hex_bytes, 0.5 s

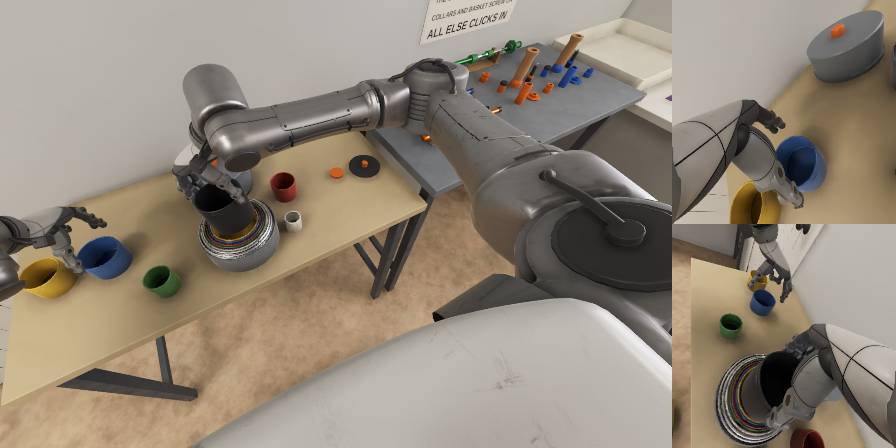R -248 446 374, 14 99 -5, -95 15 26, 91, tips 10 -4 133, 26 101 136, 7 105 135, -11 102 132. L -545 536 313, 0 100 0, 21 0 -98, 102, tips 9 7 134, 26 -111 135, 7 -112 135, -11 -43 71. Base. Camera 625, 0 82 57, 100 0 0

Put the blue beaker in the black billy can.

7FF83089878480C81043780D8018008008008008008008008008008008068069758008008000C080681E7F68008008007FF81A7F88017FC805800800800
